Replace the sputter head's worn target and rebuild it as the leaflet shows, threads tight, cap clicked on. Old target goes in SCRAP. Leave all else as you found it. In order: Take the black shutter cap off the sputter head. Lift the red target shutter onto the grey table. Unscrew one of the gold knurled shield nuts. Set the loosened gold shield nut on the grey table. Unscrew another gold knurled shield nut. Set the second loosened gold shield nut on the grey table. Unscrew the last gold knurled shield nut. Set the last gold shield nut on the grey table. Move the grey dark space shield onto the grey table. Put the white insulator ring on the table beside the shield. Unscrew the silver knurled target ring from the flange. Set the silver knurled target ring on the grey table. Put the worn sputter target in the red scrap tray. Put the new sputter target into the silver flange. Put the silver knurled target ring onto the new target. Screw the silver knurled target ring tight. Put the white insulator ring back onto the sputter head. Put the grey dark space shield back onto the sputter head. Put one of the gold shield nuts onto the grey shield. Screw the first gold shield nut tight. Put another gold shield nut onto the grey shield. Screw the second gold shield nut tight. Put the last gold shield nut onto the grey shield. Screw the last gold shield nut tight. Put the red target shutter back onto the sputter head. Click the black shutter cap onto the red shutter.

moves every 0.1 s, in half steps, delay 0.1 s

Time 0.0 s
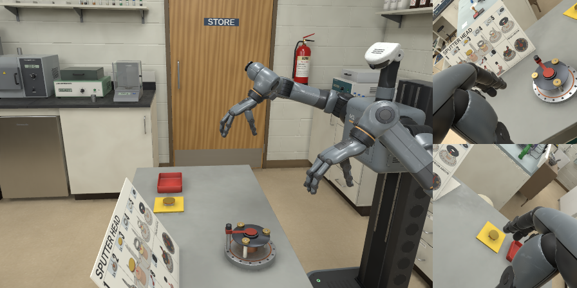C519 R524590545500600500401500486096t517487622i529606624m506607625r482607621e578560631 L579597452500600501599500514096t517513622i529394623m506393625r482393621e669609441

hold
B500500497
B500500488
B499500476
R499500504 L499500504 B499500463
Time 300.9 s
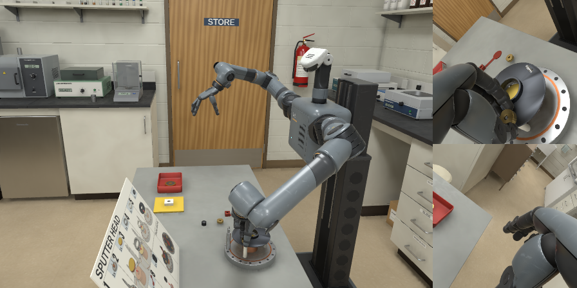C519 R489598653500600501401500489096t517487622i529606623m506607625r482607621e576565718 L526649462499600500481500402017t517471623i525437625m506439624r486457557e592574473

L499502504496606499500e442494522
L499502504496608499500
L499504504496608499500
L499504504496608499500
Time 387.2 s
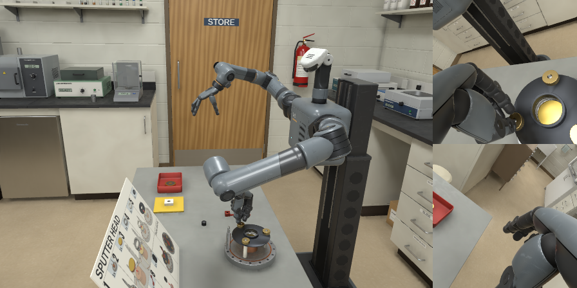C519 R489598653500600501401500489096t517487622i529606623m506607625r482607621e576565718 L523645483500600499438500421005t516464624i524442625m506442624r487460567e588575474

L503500497501392502500
L502500499501392502500
L502500501501390502500
L502500501501390502500
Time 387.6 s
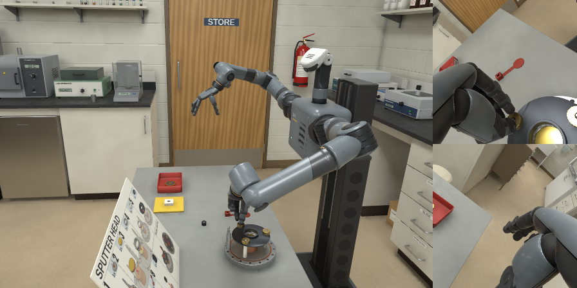C519 R489598653500600501401500489096t517487622i529606623m506607625r482607621e576565718 L523645483501600500516500401005t516464624i524442625m506442624r487460567e605570472

L502502501499390502500
L501500502499396502500e573474520
L501498502501404502500
L499500504501426504500
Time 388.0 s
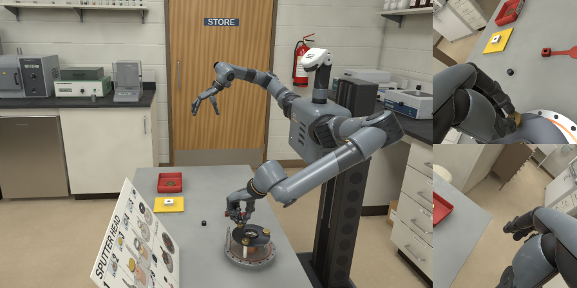C519 R489597653500600501401500489096t517487622i529606623m506607625r482607621e576565718 L524646483501600499582499443005t516464624i524442625m506442624r487460567e622564475

L501510502499464502500
L499512502500494500500
L499514502500508500500
L500512500500524500500
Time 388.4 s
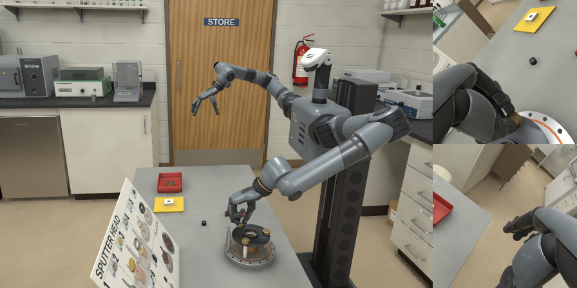C519 R489598653500600501401500489096t517487622i529606623m506607625r482607621e576565718 L523647484500600500596500473005t516464624i524443624m506443624r487460567e626561477

L502512499500546500500
L502512499499570498500
L502510499499592498500i500498501
L502510499499606498500
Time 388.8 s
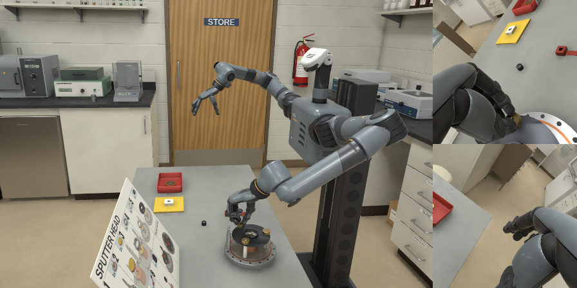C519 R489597654500600500401500489096t517487622i529606623m506607625r482607621e576565718 L523647484499600500583501445005t516464624i524443624m506443624r487460567e622564475

L501510498498610499500
L501510498498610499500
L502508499498610499500
L502510499496610499500i500498500
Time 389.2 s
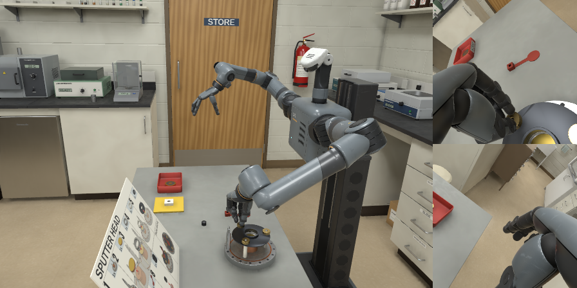C519 R489598654500600501401500489096t517487622i529606623m506607625r482607621e576565718 L523647484499600500519501402005t516464624i524443625m506442624r487460567e606570472

L500510500496608499500
L500510500496608499500e421514516
L498510499498610499500i500497501e430504521
L498510499498610499500e443500520
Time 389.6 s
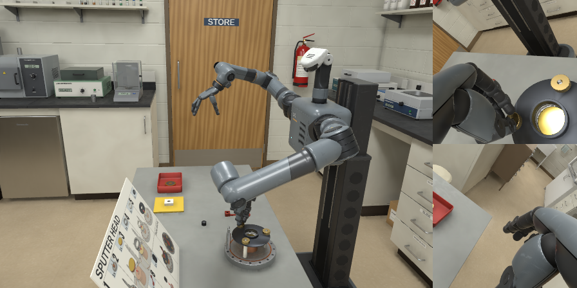C519 R489597654500600501401500489096t517487622i529606623m506607625r482607621e576565718 L523646484499600500443500418004t516464624i524443624m506443624r487460567e589575474

L498512499496608499500e458494518
L498512499498608501500i500497502
L499512498498610501500
L499514498498610499500
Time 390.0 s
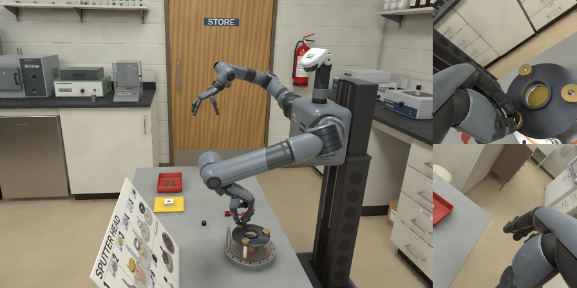C519 R489597654500600500401500489096t517487622i529606623m506607625r482607621e576565718 L523646484499600500401499484005t516464624i524442624m506442624r487460567e580573477

L499516498498610499500
L497516497500610500500
L497516497500610500500
L497518497499610502500e548476490
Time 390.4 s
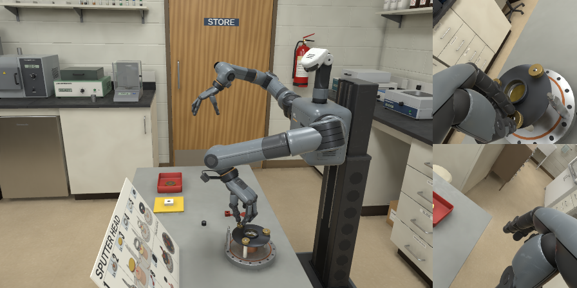C519 R489597654500600500401500489096t517487622i529606623m506607625r482607621e576565718 L523646484500600500420500560005t516464624i524442625m506442624r487460567e583570477

L498518499499610502500e564482486
L500518500500610500500
L501518498501610498500i500498500
L502518501501608498500
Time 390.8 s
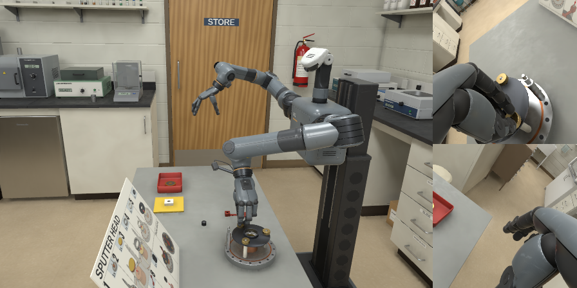C519 R489597654500600500401500489096t517487622i529606623m506607625r482607621e576565718 L523646483499600499489501599005t516464624i524443625m506442624r487460567e597566474

L502516501501608498500
L502514501501608498500i500496501
L504514501499602498500m500499501
L504510499498588499500e565502513
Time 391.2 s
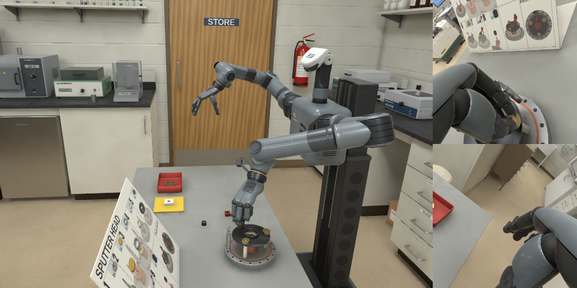C519 R489597654500600500401500489096t517487622i529606623m506607625r482607621e576565718 L523646484500600500570500571004t516464624i524443624m506443624r487460567e622564475

L502500499500552500500i500496502
L502492499502518501500m500499501
L500490500
Li500502499
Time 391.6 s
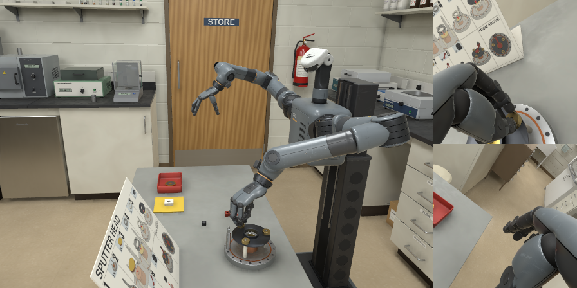C519 R489598653500600501401500489096t517487622i529606623m506607625r482607621e576565718 L523646483500600500589500545007t516464624i525439626m506442625r487460567e628564476

L500498500i500503499
hold
hold
hold
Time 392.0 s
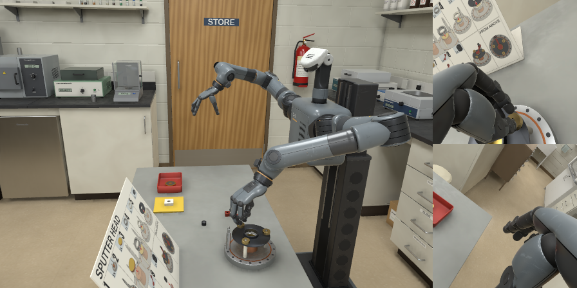C519 R489597653500600501401500489096t517487622i529606623m506607625r482607621e576565718 L523645484500600500589500545006t516464624i525442625m506442625r487460567e628564476

hold
hold
L502502501501478498500
L500502500501450498500
L498502501501420498500
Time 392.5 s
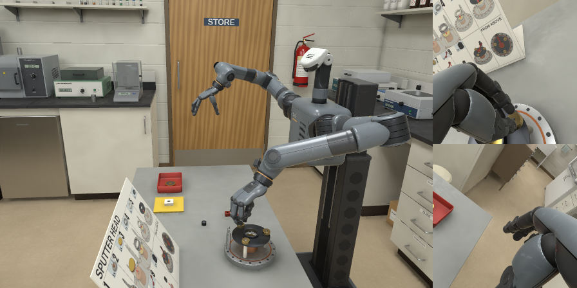C519 R489597653500600501401500489096t517487622i529606623m506607625r482607621e576565718 L524645483500600500586500551006t516464624i524442625m506442625r487460567e627564476

L498502501501398498500
L498502501500386500500
L498500501501382498500
L498500501501380498500e386508507
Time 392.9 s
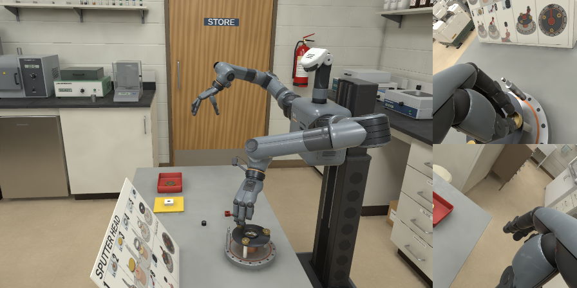C519 R489598653500600501401500489096t517487622i529606623m506607625r482607621e576565718 L523645483499600501533499594006t516464624i524442625m506442625r487460567e610565473

L498500499499380498500
L498498499499380496500
L499498502501380496500
L500498500502380499500
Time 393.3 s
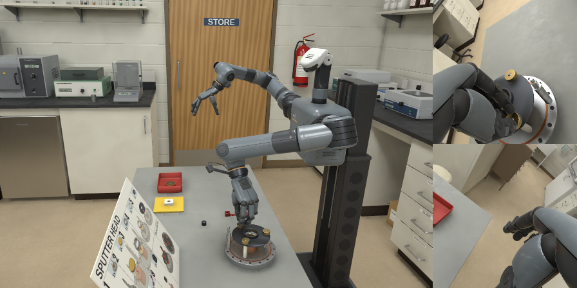C519 R489598653500600501401500489096t517487622i529606623m506607625r482607621e576565718 L523645483499600500447500585006t516464624i524442625m506442625r487460567e588568475

L500498500502382499500
L500498500502382499500
L501500498502382499500e494518498
L501500496502382499500
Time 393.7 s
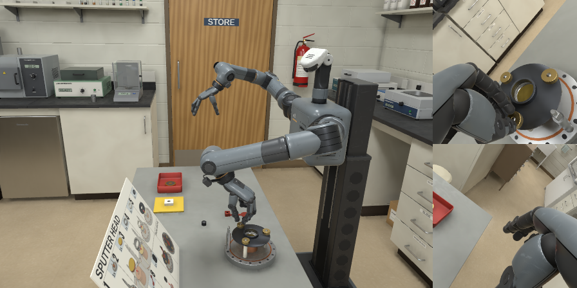C519 R489598653500600501401500489096t517487622i529606623m506607625r482607621e576565718 L523645483499600500401499512006t516464624i524442625m506442625r487460567e580573477

L503498497502382499500
L503498497502380501500
L501498496502380501500
L503498497502382501500
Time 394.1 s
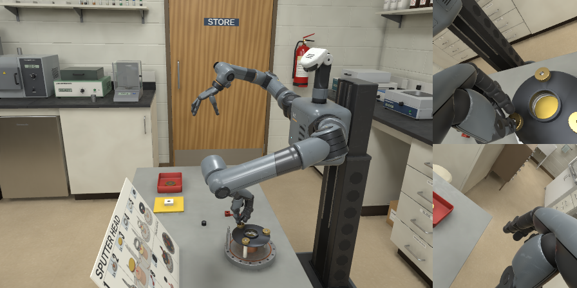C519 R489598653500600501401500489096t517487622i529606623m506607625r482607621e576565718 L523645483500600499428500431006t516464624i524442625m506442625r487460567e586576474

L502498499502382501500
L501498498501380502500
L501500498501380502500
L502500501501380502500
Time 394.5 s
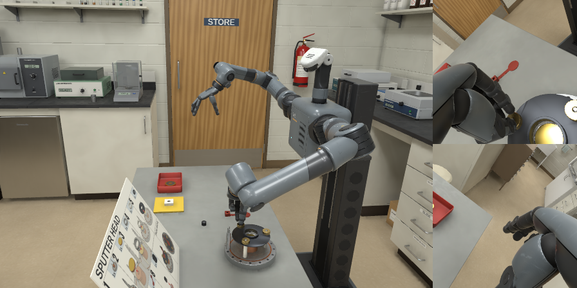C519 R489598653500600501401500489096t517487622i529606623m506607625r482607621e576565718 L524645483501600499508499400006t516464624i524442625m506442625r487460567e603571472

L502500501501382502500
L502498501501394502500e577470521
L501498502501408502500
L499500502501422504500
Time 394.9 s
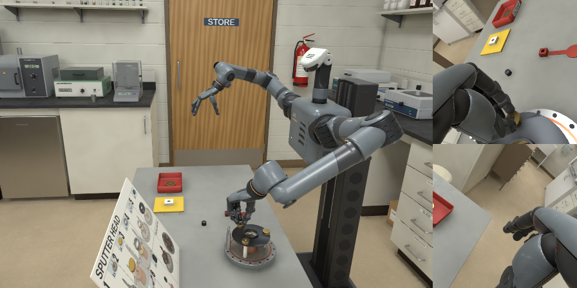C519 R489598653500600501401500489096t517487622i529606623m506607625r482607621e576565718 L524646483502600500581499441006t516464624i524442625m506442625r487460567e622563475

L500508500499454502500
L499510502
L499512502500506500500
L500512500500518500500
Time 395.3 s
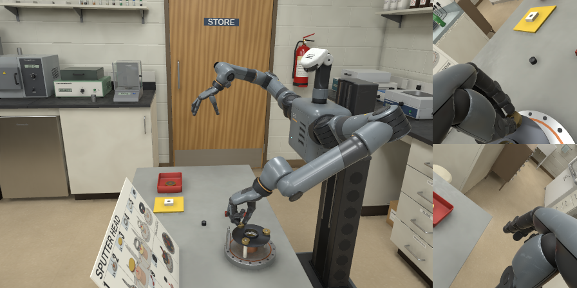C519 R489597653500600501401500489096t517487622i529606623m506607625r482607621e576565718 L524647484500600500596500474005t516464624i524442625m506442625r487460567e626561477

L502512499500540500500
L502512499499564498500m500499500
L501512498499588498500
L502512499499602498500
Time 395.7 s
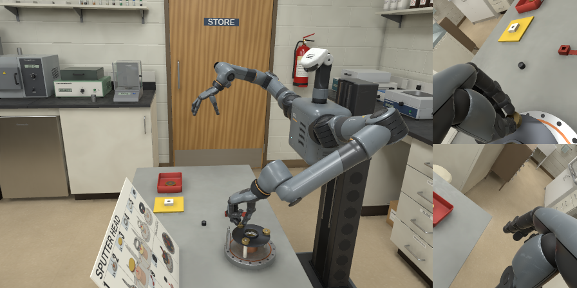C519 R489597654500600500401500489096t517487622i529606623m506607625r482607621e576565718 L523647484499600500586500448005t516464624i524443625m506442625r487460567e623563475

L502512499498608499500
L503510497498610499500
L501510496498610499500
L501510498498610499500i500499500
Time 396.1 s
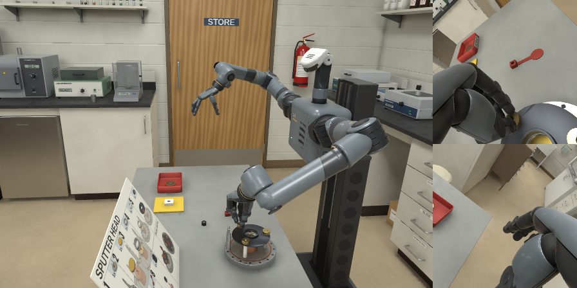C519 R489598654500600501401500489096t517487622i529606623m506607625r482607621e576565718 L523647484499600500525500403005t516464624i524443625m506442625r487460567e608570472

L501510498496610499500e411526509
L501510498496608499500e417516515
L500510500496608499500
L500512500496610499500i500498501
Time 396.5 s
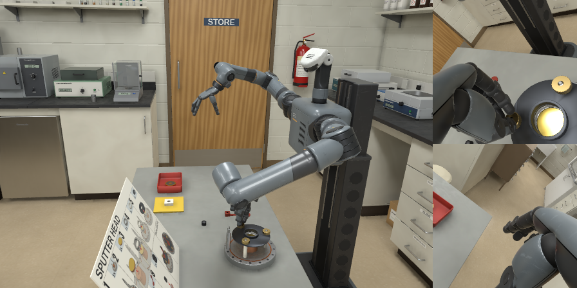C519 R489598654500600501401500489096t517487622i529606623m506607625r482607621e576565718 L523647483499600500439500420005t516464624i524443624m506442624r487460567e587576474

L500512500498610499500
L498512499498608499500
L498512499498608499500i500496502
L499514498498610499500e497480505
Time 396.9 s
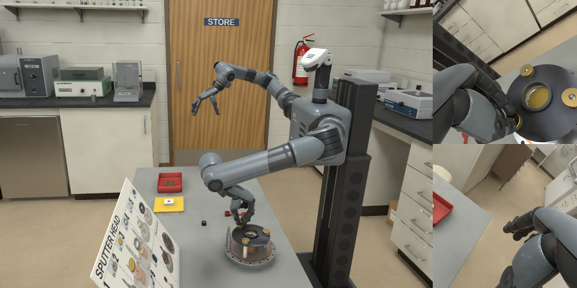C519 R489597654500600501401500489096t517487622i529606623m506607625r482607621e576565718 L523646484500600500402500479004t516464624i524444624m506443624r487460567e581575476

L499514498498610501500e506478502
L497516497500610500500i500496501e522478496
L497516497500610500500e533480492
L497516495500610500500
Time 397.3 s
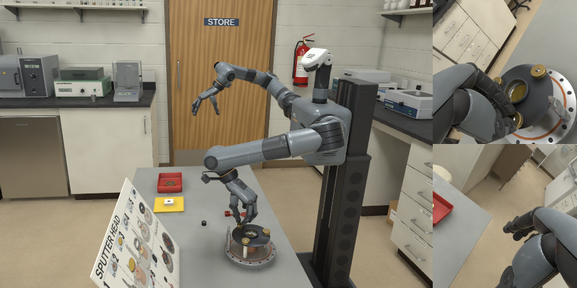C519 R489597654500600500401500489096t517487622i529606623m506607625r482607621e576565718 L523646484500600499417500556005t516464624i524443625m506442624r487460567e582571477

L497518495500610500500i500497501
L495516497500610500500
L496514499500610500500
L498514499500610500500
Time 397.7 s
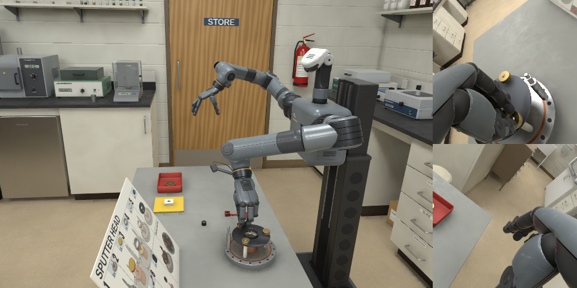C519 R489597654500600500401500489096t517487622i529606623m506607625r482607621e576565718 L524646483499600500483500599006t517464624i525442625m506442624r487460567e596567474

L498512499500608500500m500501500
L498512499498608499500i500500501
R496502499 L496512501498604499500t498502500i500501500
L495510503500598500500t497503500
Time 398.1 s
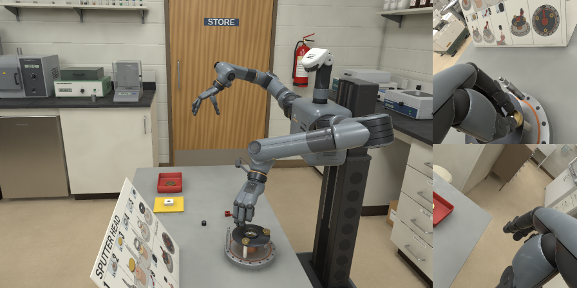C519 R490597653500600500401500489096t517487622i529606623m506607625r482607621e576565717 L524647483500600500558500581004t519462623i525439625m506444624r487460567e617565474

L500500500500564500500i500501500
R497502497 L502490501499526502500
L499488502i500503499
R499500502 Lm500502499
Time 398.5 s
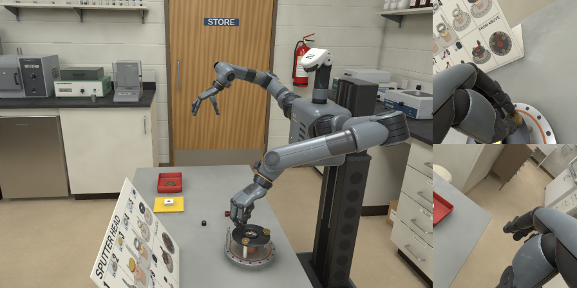C519 R489598653500600501401500489096t517487622i529606623m506607625r482607621e576565718 L523647483500600500589500545007t516465623i525440626m506441625r487460567e627563476

Lt501499500m500501499
R501500498 L503500497
L503500497
Lt500502500i500497500m500497500
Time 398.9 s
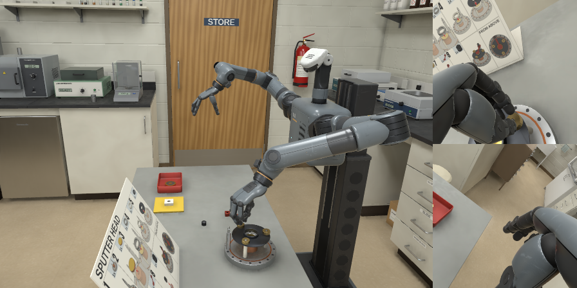C519 R489598654500600501401500489096t517487622i529606623m506607625r482607621e576565718 L523645483500600500589501545005t516464623i524443625m506443624r487460567e627563476

L499482504500494500500t500508500i501492500m500491500
L497464510500486500500t500513500i501487500m500486500
R501500502 L494464521501458498500t500513500i501487500m500487500
L491476533502428499500
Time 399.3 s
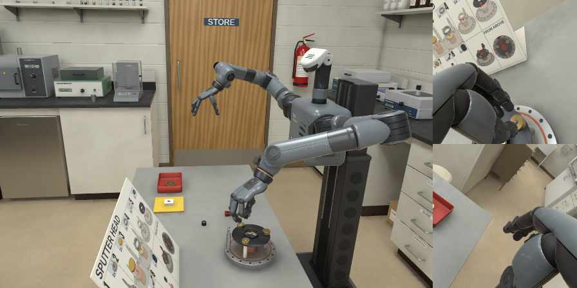C519 R489598653500600501401500489096t517487622i529606623m506607625r482607621e576565718 L523642484499600500587501550019t517471623i525436625m506435624r487460567e628563477

L487486540502412499500
L487494542501404498500
L489500542499402498500e364508497
L489504541501402498500
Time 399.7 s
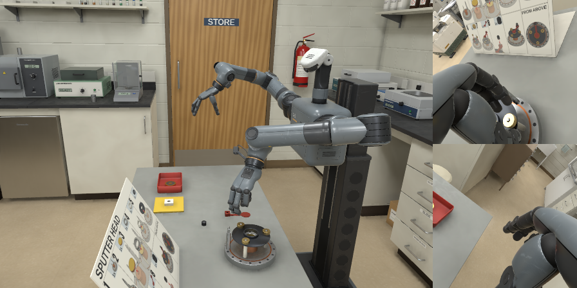C519 R489598653500600501401500489096t517487622i529606623m506607625r482607621e576565718 L521637491499600501543499590036t517479623i526427625m506427624r487460567e610564473

L490504539501404498500
L490508537501404496500
L491508535501402496500
L491512535501404496500e421510533
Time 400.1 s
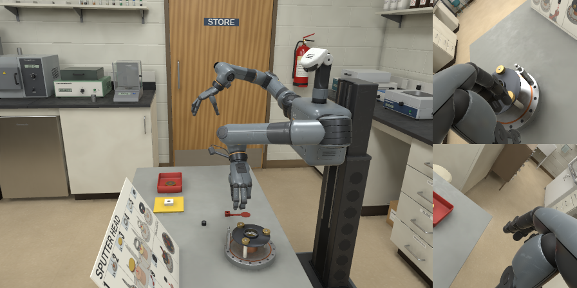C519 R489598653500600501401500489096t517487622i529606623m506607625r482607621e576565718 L519638500499600500472499596036t516479623i526427625m506427624r487460567e585567477

L491512535501404496500e434492536
L489510534501404498500e448490534
L490512530502404499500e466506520
L490514528502404499500
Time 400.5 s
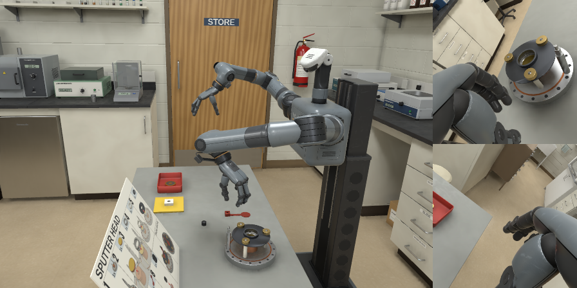C519 R489598653500600501401500489096t517487622i529606623m506607625r482607621e576565718 L517640507500600499415500553036t516479623i526427625m506427624r487460567e570568484

L493516527502404499500
L493518527502404501500
L490516528502404501500
L490516528502402501500
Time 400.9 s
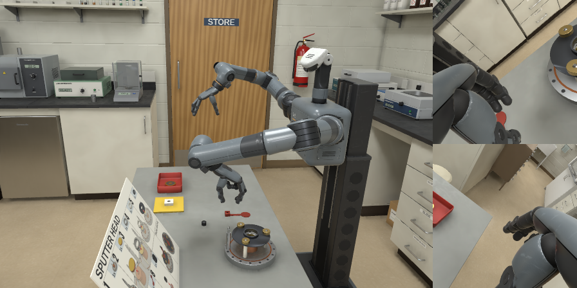C519 R489598653500600501401500489096t517487622i529606623m506607625r482607621e576565718 L515644513500600499401500484036t516479623i526427625m506427624r487460567e568573484

L490516528502404501500
L492518531502404501500
L491518533502404501500
L491520535502402501500
